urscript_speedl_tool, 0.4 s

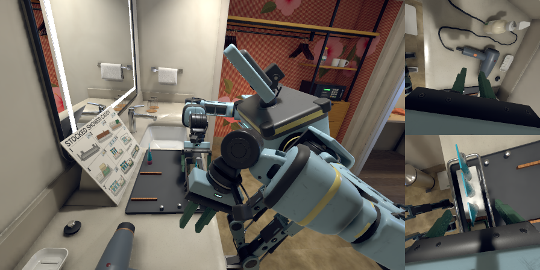R 11 473 681, 4 91 -41, -100 0 -10, 99. L 6 347 293, -40 91 -7, -91 -41 -9, 28. Base. Camera 567, 3 41 91, 100 -8 0

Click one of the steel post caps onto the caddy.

speedl(in_tool([0.034, 0.003, -0.070, 0.00, 0.00, 0.00]), a=5) # right
rq_move(118) # right
speedl(in_tool([0.000, 0.000, 0.000, 0.00, 0.00, 0.00]), a=5) # left
rq_move(190) # left
set_base([0.000, 0.000, 0.000])
